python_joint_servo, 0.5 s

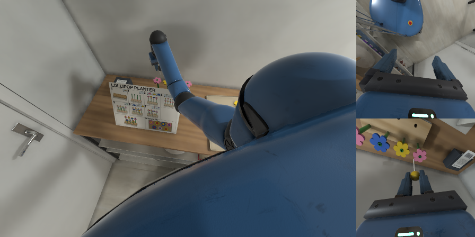R joints 11 44 74 -1 -98 2, 719 -342 284, 32 -8 -94, 24 97 -1, 23. L joints -1 -52 143 0 -92 0, 138 215 113, 0 0 -100, 0 100 0, 94. Torso joints 755. Base. Camera 85 -38 864, 41 -29 -87, -58 -82 0
right.servo_j([0.189, 0.761, 1.285, -0.022, -1.705, 0.042])
right.gripper.move(0.023)
left.servo_j([-0.009, -0.900, 2.499, 0.001, -1.599, 0.008])
left.gripper.move(0.094)
torso.move(0.755)
base.move(0.000, 0.000, 0.000)

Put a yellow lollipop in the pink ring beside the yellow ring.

right.servo_j([0.171, 0.813, 1.092, 0.007, -1.551, -0.018])
right.gripper.move(0.000)
left.servo_j([-0.007, -0.899, 2.498, 0.001, -1.601, 0.005])
